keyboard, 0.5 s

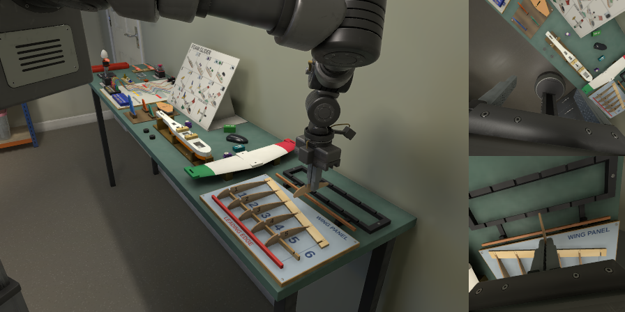R 201 475 750, 1 100 1, 52 0 -85, 2. L -341 95 1203, 0 100 0, 88 0 -47, 110. Base. Camera 548, 0 46 89, 100 0 0

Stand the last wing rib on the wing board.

R> a32 s111 x2
